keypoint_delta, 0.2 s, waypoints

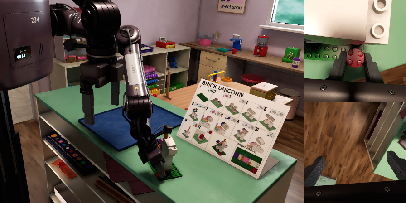R -105 267 583, 0 100 0, 34 0 94, 110. L 57 609 807, 37 92 13, 35 0 -94, 29. Base. Camera 644, 2 38 92, 100 -5 0

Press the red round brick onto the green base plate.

R500500500500500501500500500 L503502501489500527510500472 B500500500
